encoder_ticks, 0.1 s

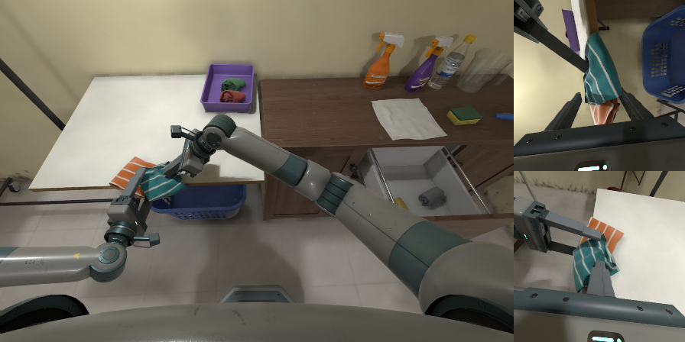R joints 44 -1 -62 88 57 -65 -23, 522 280 849, 0 72 -69, 100 0 0, 0. L joints 33 67 -100 127 -54 -76 26, 492 351 828, 97 2 -24, -24 0 -97, 87. Torso joints 732. Base. Head 0 56. Camera 125 3 1445, 56 0 -83, 0 -100 0
2551,2040,1337,3051,2695,1314,1790,0,2429,2806,913,3497,1438,1185,2344,87,732,0,0,2048,2048,2685

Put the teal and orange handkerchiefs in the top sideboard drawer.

2551,2040,1337,3050,2695,1314,1790,0,2425,2812,912,3509,1434,1179,2340,83,732,0,0,2048,2050,2683
